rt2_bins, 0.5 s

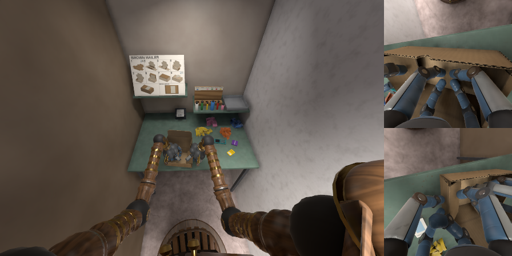R 630 -92 61, 20 31 -93, 83 44 33, 0, tips 0 -25 179, 43 -2 178, 0 -26 113, -25 0 179. L 664 29 25, 3 -35 -94, -49 81 -32, 20, tips 0 18 177, 21 0 179, 0 -21 179, -21 0 179. Base. Head -8 47. Camera 111 -11 973, 67 -10 -74, -14 -99 0

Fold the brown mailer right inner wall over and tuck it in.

0 130 131 110 78 151 128 255 128 128 128 135 136 130 128 129 129 128 128 128 128 128 128 128 128 128 197 128 128 128 128 128 128 128 128 128 128 128 128 128 128 128 128 128
